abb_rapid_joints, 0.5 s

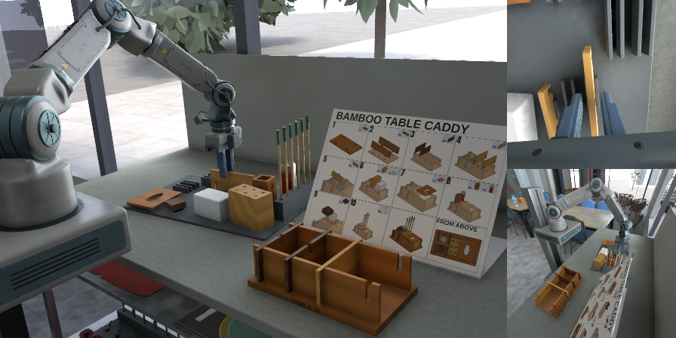R joints -31 61 -36 84 43 49 62, 643 92 877, 0 0 -100, 99 14 0, 21. Torso joints 599. Base. Camera -325 -913 1345, 69 65 -32, 66 -75 -7
MoveAbsJ [-31.2,60.7,-35.9,84.4,42.7,49.3,62.3], vmax, fine, tool0;
g_MoveTo 21.2;
Set_torso [598.6];
Set_base [0.0,0.0,0.0];

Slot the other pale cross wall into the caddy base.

MoveAbsJ [-31.0,61.5,-35.5,84.2,43.1,48.5,62.1], vmax, fine, tool0;
g_MoveTo 0.2;
